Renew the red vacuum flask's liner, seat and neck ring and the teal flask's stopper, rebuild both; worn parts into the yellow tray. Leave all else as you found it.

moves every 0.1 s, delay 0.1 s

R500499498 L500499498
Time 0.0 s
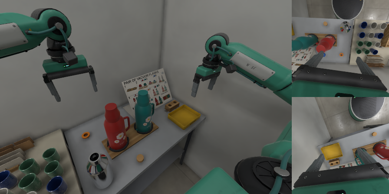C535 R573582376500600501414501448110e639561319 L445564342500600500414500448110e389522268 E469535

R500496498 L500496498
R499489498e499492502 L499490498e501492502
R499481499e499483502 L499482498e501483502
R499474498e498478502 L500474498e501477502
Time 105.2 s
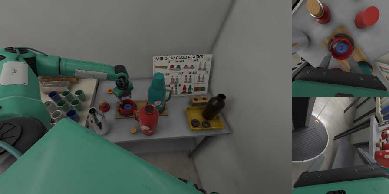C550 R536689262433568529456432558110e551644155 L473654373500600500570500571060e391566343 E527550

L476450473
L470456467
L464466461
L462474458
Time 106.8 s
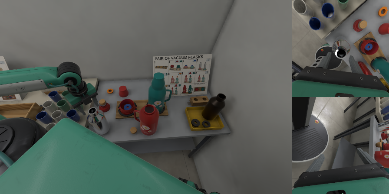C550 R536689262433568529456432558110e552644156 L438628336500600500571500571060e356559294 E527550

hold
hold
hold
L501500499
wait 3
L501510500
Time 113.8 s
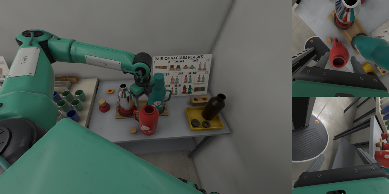C550 R535689262433568529456432558110e551644155 L503626345500600501571500570072e412558355 E527550

L512505486
hold
L501500498
hold
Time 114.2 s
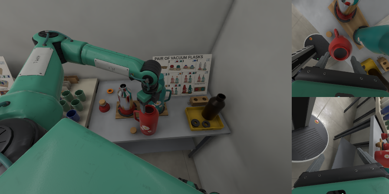C550 R535689262433568529456432558110e551644155 L509628339500600500572500570072e420560358 E527550

hold
hold
L500507499
L500515499
L500516499
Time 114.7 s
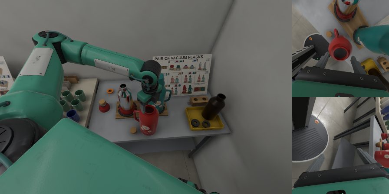C550 R535689262433568529456432558110e551644155 L509628339500600500572500570072e420560358 E527550

L500513499
L500507499
L500502499500500500460
L500499499500500500460
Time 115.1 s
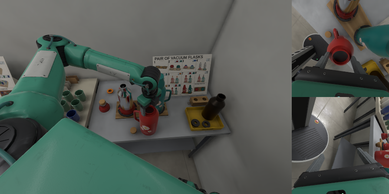C550 R535689262433568529456432558110e551644155 L509634339500600500572500570072e420563358 E527550

L500499498500500500460
L500499498500500500490
L500497499500500500490
L500486499500500500490
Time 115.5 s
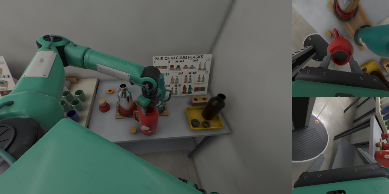C550 R535689262433568529456432558110e551644155 L509635339500600500572500570057e420563358 E527550

L500471499
Re500500500 L500453500500496500500e497475499
L500440501500493500500
L498434502500491500500
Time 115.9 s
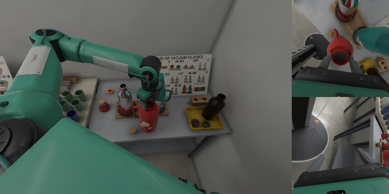C550 R535689262433568529456432558110e551644155 L509621340500600500569500572057e419558358 E527550

L495432504500490500500
L491432508501489500500e489468492
L487435511501489500500
L482437517500489500500
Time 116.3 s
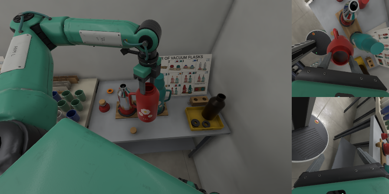C550 R535689262433568529456432558110e551643155 L506593342500600500558500582057e415545356 E527550

L476443522500489500500
L468456530500489500500
L461470535500490500500
L456483541500490501500
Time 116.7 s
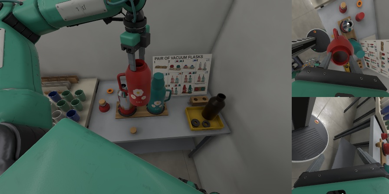C550 R535689262433568529456432558110e551644155 L495572353500600499544500590057e406538350 E527550

L455492542501490501500e470506483
L459499537501491500500
L467503529501494500500
L479510518
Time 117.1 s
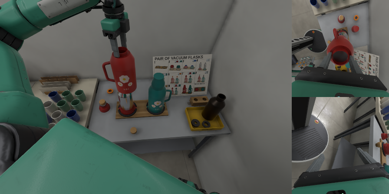C550 R536689262433568529456432558110e552644155 L478570370501600500532500595057e394541343 E527550

L491516509500499501500
L498525502
L500533499
L500538498
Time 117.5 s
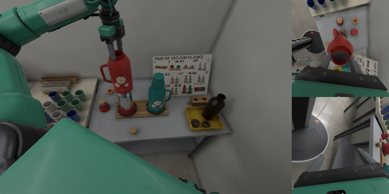C550 R536689262433568529456432558110e551644155 L473579374500600500531500595057e390545341 E527550

L500538498
L500538498
L501537498e496508498
L501537498e498507499
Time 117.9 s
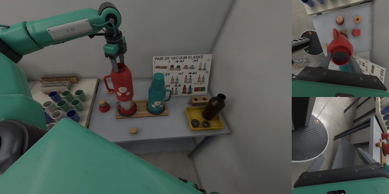C550 R536689262433568529456432558110e551644155 L473596374500600500531500595057e388551340 E527550

L500536498e498507499
L500535498
L500532498
L500525498
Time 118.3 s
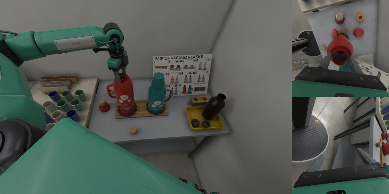C550 R536689262433568529456432558110e551644155 L474611374500600500531500595057e387553340 E527550

L500517498
L501507499
hold
L500498498
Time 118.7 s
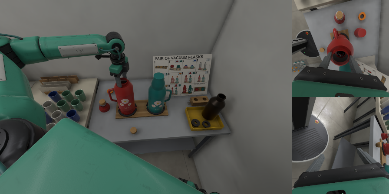C550 R536689262433568529456432558110e551644155 L474618374500600499531500595057e388556340 E527550

L500498498
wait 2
L500499499
L500501501
L500502501
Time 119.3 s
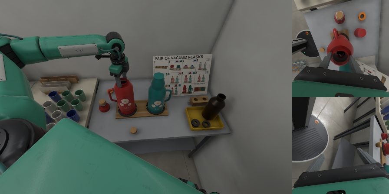C550 R536689262433568529456432558110e551644155 L473618374500600499531500595057e388556340 E527550

L501503500
L501503499501500500500
L500504498
L500504498
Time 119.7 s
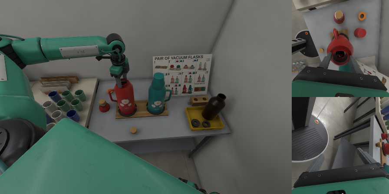C550 R536689262433568529456432558110e551644155 L474620375500600500531500595057e388556340 E527550

L500504498
L501503499
L501503499
L500504498
